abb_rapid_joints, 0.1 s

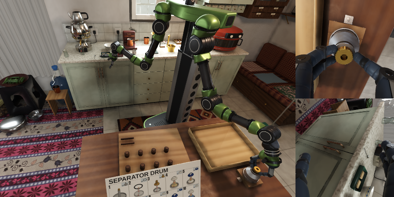R joints 49 11 106 0 -105 0, 445 -648 151, 50 -60 -62, 40 -47 79, 126, tips 0 -75 146, 12 74 147, -12 74 147. L joints 89 29 77 7 -67 169, 100 844 108, -1 0 -100, 20 98 0, 29, tips 0 24 145, 12 -22 147, -12 -23 146. Torso joints 597. Base. Camera 862 849 902, -43 -64 -64, -86 51 6
T_ROB_R: MoveAbsJ [49.4,10.8,106.4,-0.4,-105.4,0.2], vmax, fine, tool0;
T_ROB_R: g_MoveTo 126.1;
T_ROB_R: Set_thumb [0.0,-74.9,145.6];
T_ROB_R: Set_index [11.5,73.7,146.7];
T_ROB_R: Set_middle [-11.5,73.7,146.7];
T_ROB_L: MoveAbsJ [89.4,28.8,77.3,7.3,-66.9,168.8], vmax, fine, tool0;
T_ROB_L: g_MoveTo 28.9;
T_ROB_L: Set_thumb [0.0,23.7,145.3];
T_ROB_L: Set_index [11.5,-22.0,146.7];
T_ROB_L: Set_middle [-11.5,-22.7,146.4];
Set_torso [596.9];
Set_base [0.0,0.0,0.0];

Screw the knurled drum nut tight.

T_ROB_R: Set_index [11.5,73.6,146.8];
T_ROB_R: Set_middle [-11.5,73.6,146.8];
T_ROB_L: MoveAbsJ [90.6,29.3,76.5,14.5,-68.3,158.0], vmax, fine, tool0;
T_ROB_L: g_MoveTo 23.5;
T_ROB_L: Set_thumb [0.0,21.0,145.2];
T_ROB_L: Set_index [11.5,-20.0,146.5];
T_ROB_L: Set_middle [-11.5,-20.0,146.3];
